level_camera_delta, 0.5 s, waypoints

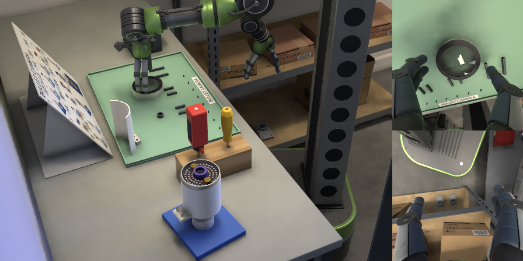R 210 1246 1882, -6 99 -15, -91 -12 -39, 126, tips 0 -75 146, 12 74 147, -12 74 147. L -201 977 1472, 0 100 -2, 10 2 99, 112, tips 0 65 146, 12 -64 146, -12 -64 146. Base. Camera 1902, -3 63 77, 100 4 0

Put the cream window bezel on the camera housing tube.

R500500500i500500500m500500500 L502534501500501500499t500499500i500500500m500500500 B500500500
